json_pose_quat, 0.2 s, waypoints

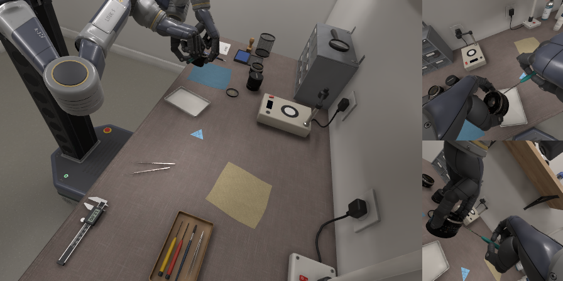R 497 1 220, 47 -10 -88, 86 29 42, 0, tips 19 36 107, 19 54 107, 7 46 63, -10 43 56, -22 42 51. L 476 108 187, -23 -35 -91, -97 1 24, 55, tips 15 -14 124, 23 -83 125, 5 -84 125, -10 -43 55, -22 -42 51. Camera 685 -605 596, -8 65 -75, 94 30 16
{"right": {"position": [0.497, 0.001, 0.220], "rotation": [0.222, 0.585, 0.773, 0.106], "gripper": 0.000, "thumb": [0.019, 0.036, 0.107], "index": [0.019, 0.054, 0.107], "middle": [0.007, 0.046, 0.063], "ring": [-0.010, 0.043, 0.056], "little": [-0.022, 0.042, 0.051]}, "left": {"position": [0.476, 0.108, 0.187], "rotation": [0.211, 0.704, -0.677, 0.040], "gripper": 0.055, "thumb": [0.015, -0.014, 0.124], "index": [0.023, -0.083, 0.125], "middle": [0.005, -0.084, 0.125], "ring": [-0.010, -0.043, 0.055], "little": [-0.022, -0.042, 0.051]}}

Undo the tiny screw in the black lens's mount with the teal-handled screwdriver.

{"right": {"position": [0.496, 0.002, 0.220], "gripper": 0.001, "thumb": [0.020, 0.043, 0.104], "index": [0.021, 0.047, 0.103]}, "left": {"gripper": 0.040, "thumb": [0.018, -0.055, 0.111], "index": [0.021, -0.061, 0.122], "middle": [0.006, -0.063, 0.119], "ring": [-0.010, -0.044, 0.055], "little": [-0.021, -0.042, 0.051]}}
